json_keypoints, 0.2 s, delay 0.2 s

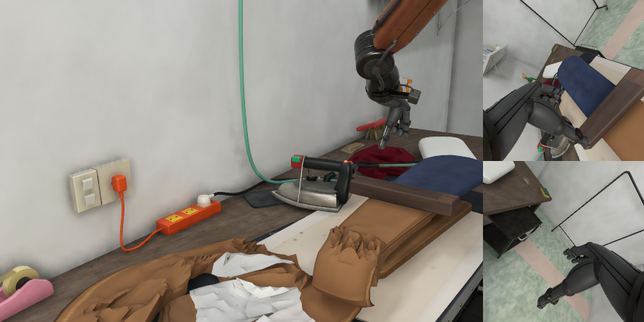R 476 24 309, 0 0 -100, 100 0 0, 81, tips 13 -10 103, 18 89 104, 3 90 105, -11 90 102. L 198 535 255, 3 10 -99, -100 3 -3, 81, tips 12 11 103, 18 -89 104, 3 -90 105, -10 -90 102. Camera -748 120 530, 71 64 -30, 66 -75 -4
{"right": {"points": [476.2, 23.7, 428.8, 425.9, 23.8, 308.8, 526.5, 23.7, 308.8], "thumb": [12.5, -10.3, 103.3], "index": [17.8, 89.0, 104.3], "middle": [3.3, 89.6, 105.3], "ring": [-10.6, 89.9, 102.2]}, "left": {"points": [193.9, 523.1, 374.0, 147.4, 536.3, 253.2, 247.9, 532.9, 256.0], "thumb": [12.2, 11.1, 103.0], "index": [17.7, -89.3, 104.1], "middle": [3.0, -90.1, 105.1], "ring": [-10.4, -90.4, 101.9]}}

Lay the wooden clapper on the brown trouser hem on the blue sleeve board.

{"done": true}
